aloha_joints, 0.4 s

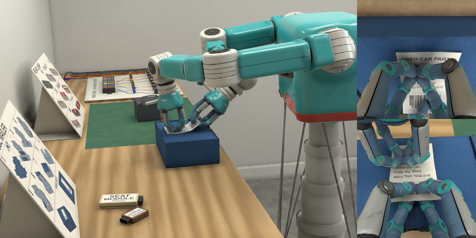R joints 88 11 -90 106 -147 92 66, 429 71 900, 75 11 -65, -36 -76 -54, 2, tips 0 -9 121, 10 0 120, 0 6 122, -6 0 122. L joints 82 33 -74 77 -85 88 24, 489 101 886, -17 -4 -99, 81 -57 -11, 2, tips 0 8 116, 7 0 116, 0 -8 117, -7 0 117. Torso joints 416. Base. Camera 424 1791 1372, 3 -97 -26, -100 -2 -4
[1.424, 0.573, -1.288, 1.338, -1.477, 1.542, 0.419, 0.02, 0.000, 0.008, 0.116, 0.007, 0.000, 0.116, 0.000, -0.008, 0.117, -0.007, 0.000, 0.117, 1.542, 0.190, -1.564, 1.851, -2.566, 1.604, 1.155, 0.02, 0.000, -0.009, 0.121, 0.010, 0.000, 0.120, 0.000, 0.006, 0.122, -0.006, 0.000, 0.122, 0.416, 0.000, 0.000, 0.000]

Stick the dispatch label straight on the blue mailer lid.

[1.413, 0.569, -1.295, 1.329, -1.476, 1.544, 0.412, 0.16, 0.000, 0.017, 0.122, 0.016, 0.000, 0.122, 0.000, -0.016, 0.122, -0.016, 0.000, 0.122, 1.543, 0.191, -1.564, 1.849, -2.565, 1.603, 1.153, 0.00, 0.000, -0.019, 0.121, 0.015, 0.000, 0.120, 0.000, -0.005, 0.115, 0.005, 0.000, 0.116, 0.416, 0.000, 0.000, 0.000]
